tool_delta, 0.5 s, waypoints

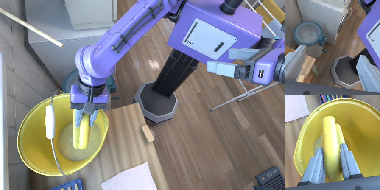R -99 477 109, -20 83 -52, -93 -32 -16, 30. L 283 281 253, -44 67 59, 82 3 57, 94. Camera 1663, 17 90 40, 98 -18 0

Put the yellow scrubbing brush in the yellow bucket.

R441513654494482499470 L501500500
